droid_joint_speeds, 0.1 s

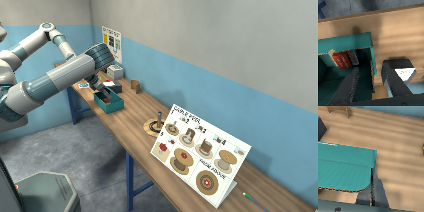R joints 121 20 -121 124 69 -66 110, 607 -72 125, 55 -2 -83, -3 -100 0, 4. L joints 118 31 -119 127 -115 68 101, 613 121 125, 56 -2 -83, 3 100 0, 60. Torso joints 643. Base. Camera 95 -1136 755, 59 63 -51, 76 -64 8

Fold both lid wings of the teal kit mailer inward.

[0.00, 0.00, 0.00, 0.02, -0.02, -0.01, 0.02, 0.72, 0.00, 0.00, 0.00, 0.00, 0.00, 0.00, 0.00, 0.48, 0.000, 0.000, 0.000, 0.00]
